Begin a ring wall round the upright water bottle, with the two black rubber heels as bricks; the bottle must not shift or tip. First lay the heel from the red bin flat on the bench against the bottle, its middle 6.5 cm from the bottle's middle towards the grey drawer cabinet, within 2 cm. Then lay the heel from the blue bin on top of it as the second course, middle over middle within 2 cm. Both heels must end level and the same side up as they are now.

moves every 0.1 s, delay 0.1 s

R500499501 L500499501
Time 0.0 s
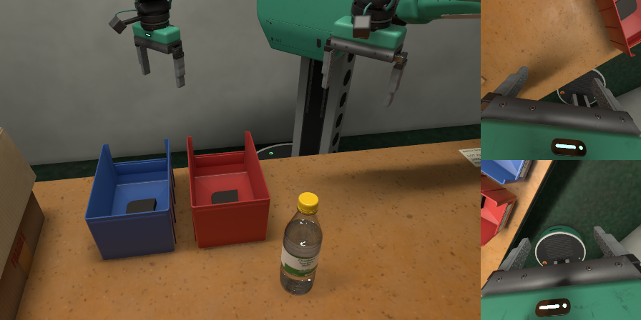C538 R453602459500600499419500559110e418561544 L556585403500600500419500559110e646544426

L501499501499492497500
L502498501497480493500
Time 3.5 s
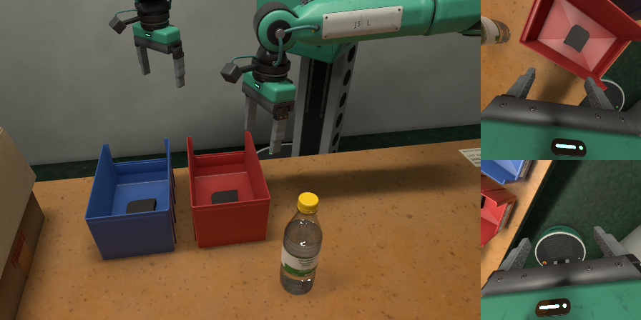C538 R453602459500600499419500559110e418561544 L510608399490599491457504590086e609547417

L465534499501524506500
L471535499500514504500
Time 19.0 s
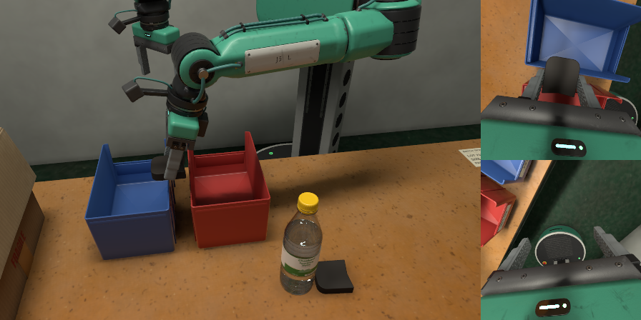C538 R453602459500600499419500559110e418561544 L471612384470595494483501599055e575559421

L557498496501502500500e554500489
L558499496500502500500e553501492
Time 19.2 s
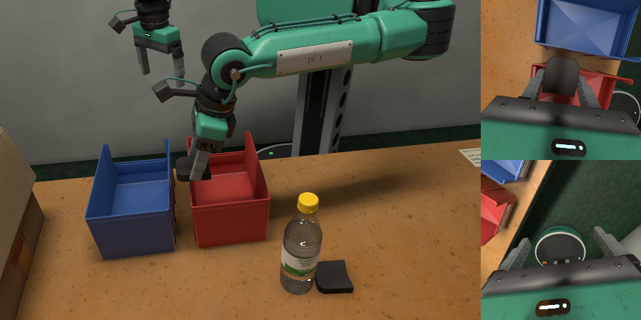C538 R453602459500600499419500559110e418561544 L483612382469595495485500599055e588558417

L557500495500502500500e552502496
L557500494500502499500e550504499
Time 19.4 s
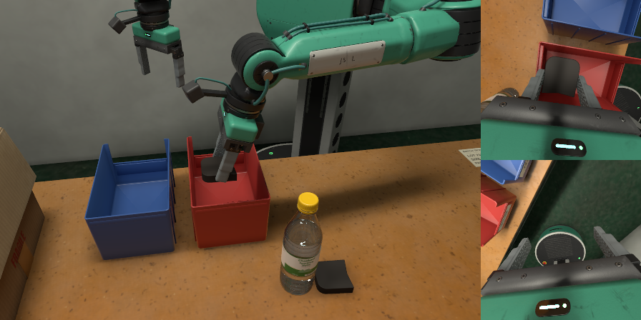C538 R453602459500600499419500559110e418561544 L495612381469595495486500599055e600557416

L557501493501502499500e547505501
L556503492501502500500e545506503
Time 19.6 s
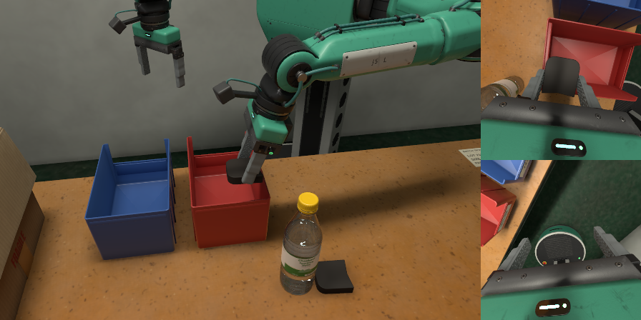C538 R453602459500600499419500559110e418561544 L507612380469595496488501599055e612558415

L555505490500502500500e545507506
L554508487500502500500e541510507
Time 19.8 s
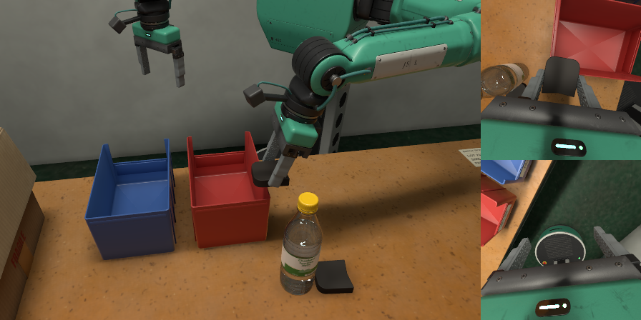C538 R453602459500600499419500559110e418561544 L519612378469595497489500599055e622559416

L552512483500502499500e534511507
L547517478e525510506
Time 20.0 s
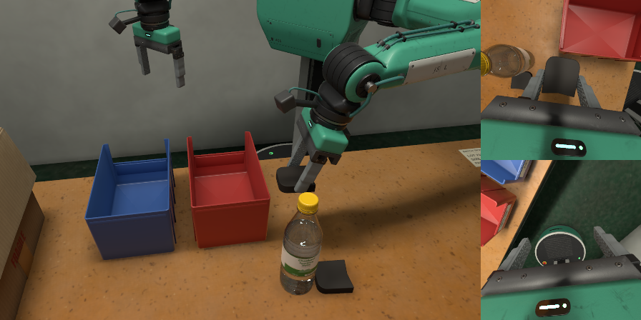C538 R453602459500600499419500559110e418561544 L530614375469595497491500600055e632560418

L540522472500501500500e516511504
L530528468500501500500
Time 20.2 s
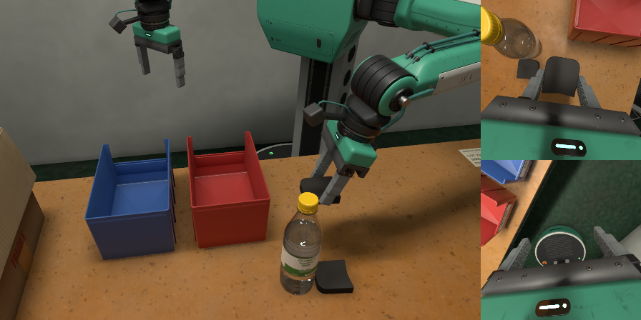C538 R453602459500600499419500559110e418561544 L541618370469595498492500600055e638563419

L521533465
L509534468
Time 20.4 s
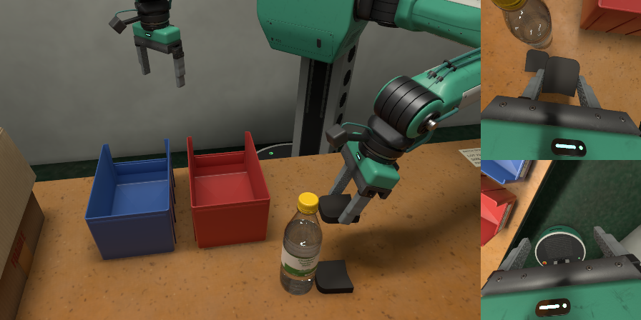C538 R453602459500600499419500559110e418561544 L548624363469595498493499600055e640565420

L501532474
L496527482
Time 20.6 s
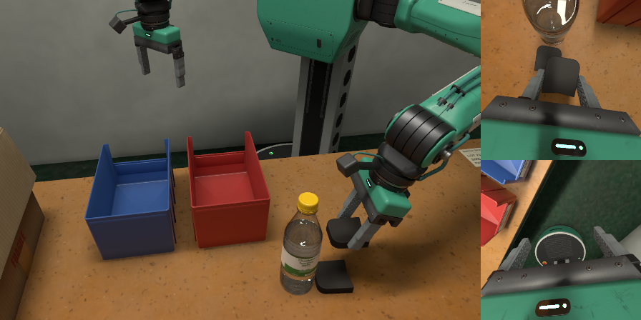C538 R453602459500600499419500559110e418561544 L550632356469595499493499600055e637569419

L494521490
L494514497
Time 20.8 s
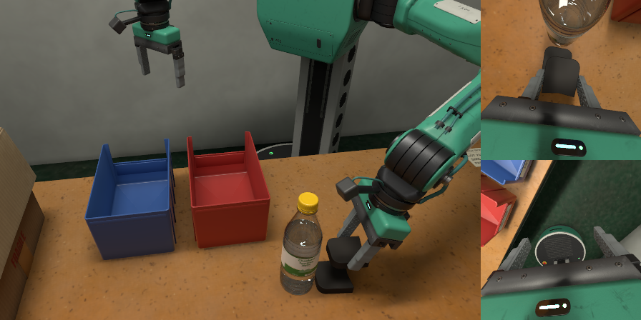C538 R453602459500600499419500559110e418561544 L550638352469595499493499600055e633572417

hold
hold
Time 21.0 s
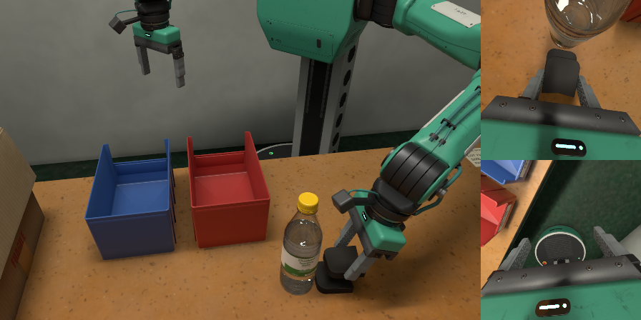C538 R453602459500600499419500559110e418561544 L548642350469595498493499600055e631574417

hold
hold
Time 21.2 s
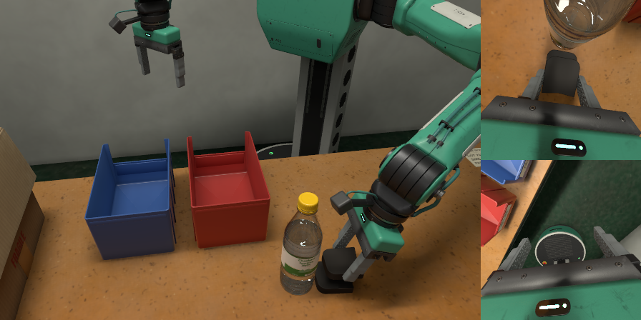C538 R453602459500600499419500559110e418561544 L548642350469595498493500600055e631574417

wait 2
L498498501
Le493498498
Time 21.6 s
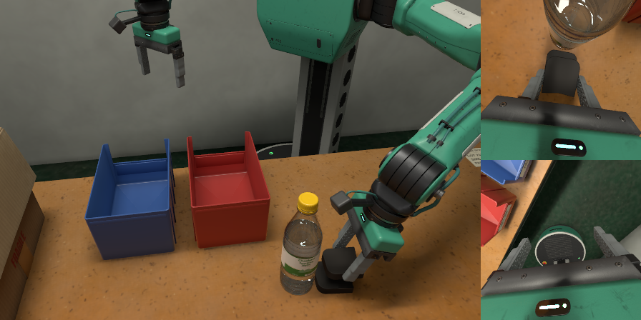C538 R453602459500600499419500559110e418561544 L548642350469595498493500600055e631574417

hold
hold
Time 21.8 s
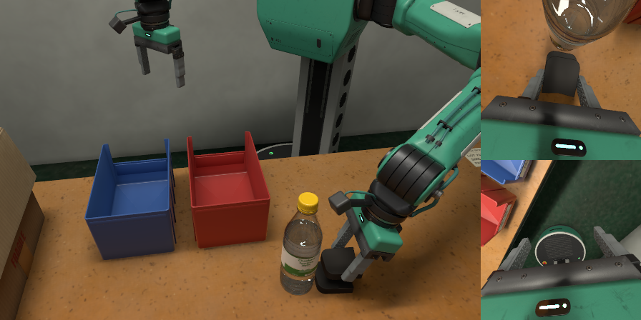C538 R453602459500600499419500559110e418561544 L548642350469595498493500600055e630574417

hold
L496502501
L493505500
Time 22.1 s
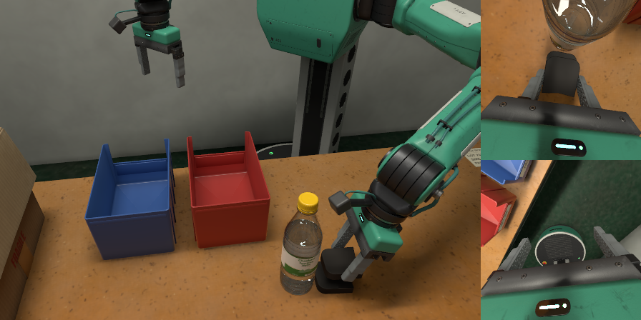C538 R453602459500600499419500559110e418561544 L548642350469595498493500600055e630573417

L493507500
L495507500
